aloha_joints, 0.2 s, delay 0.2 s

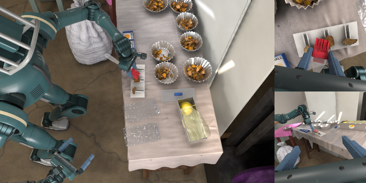R joints -38 51 29 128 -44 50 -82, 340 -237 150, 46 89 -7, 89 -46 7, 110. L joints 55 49 -55 109 -116 93 35, 477 224 48, 22 -6 -97, -27 -96 0, 40. Torso joints 245. Base. Camera 620 -572 1471, -6 43 -90, 99 17 1
[0.967, 0.860, -0.967, 1.909, -2.029, 1.616, 0.604, 0.36, -0.658, 0.895, 0.501, 2.228, -0.762, 0.867, -1.429, 1.00, 0.245, 0.000, 0.000, 0.000]

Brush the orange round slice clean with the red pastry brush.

[0.971, 0.810, -0.988, 1.951, -2.056, 1.649, 0.681, 0.27, -0.658, 0.896, 0.500, 2.228, -0.762, 0.867, -1.429, 1.00, 0.245, 0.000, 0.000, 0.000]
